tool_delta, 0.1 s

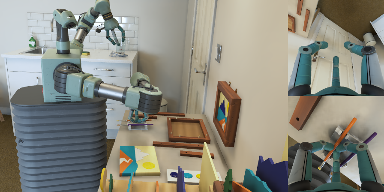R -14 574 1306, -3 99 16, 15 16 -98, 4, tips 0 -15 133, 6 5 132, -6 5 132. L -150 201 1645, 37 91 17, -84 24 49, 47, tips 0 32 147, 27 -16 146, -27 -16 146. Base. Camera 593, 1 31 95, 100 -4 0

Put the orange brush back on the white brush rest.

R501500500500500500517t500492501i512506501m488506500 L500500500500500500499t500500500i500500500m500500500 B500500500
